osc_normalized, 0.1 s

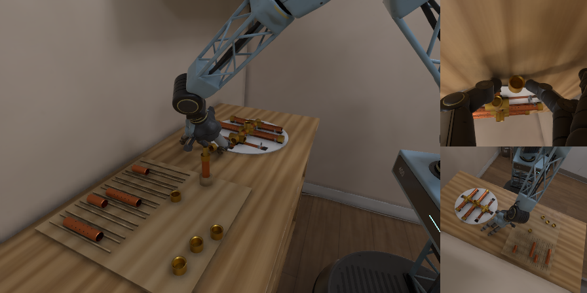R 746 -104 27, -4 -55 -83, 96 -25 12, 40, tips 0 -33 175, 30 112 167, 0 31 178, -30 114 166. Base. Camera 498 631 437, 25 -85 -47, -96 -29 1

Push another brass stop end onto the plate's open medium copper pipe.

[-0.004, -0.009, 0.000, 0.109, -0.006, -0.006, 0.38, 0.000, 0.000, 0.000, 0.000, 0.020, -0.016, 0.000, 0.000, 0.000, 0.000, 0.013, -0.012, 0.000, 0.000, 0.000]
